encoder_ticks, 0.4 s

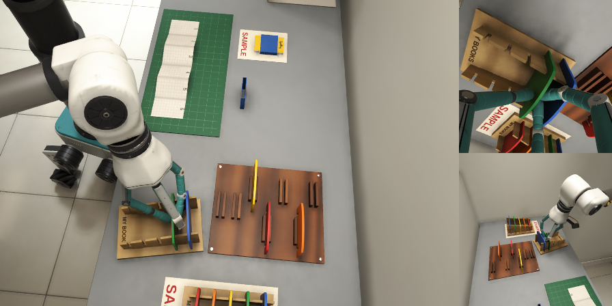R joints 10 45 -30 113 27 -89 13, 508 -372 68, 26 -17 -95, 90 41 17, 6, tips 0 -9 196, 7 7 198, -5 7 199. Torso joints 521. Base. Camera 649 -512 698, -13 42 -90, 94 33 2
2164,2562,1707,3335,2350,1032,2200,6,0,-9,196,7,7,198,-5,7,199,521,0,0,2048

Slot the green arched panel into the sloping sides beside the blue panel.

2224,2543,1706,3361,2371,943,2224,19,0,-19,199,13,9,199,-13,9,200,521,0,0,2048
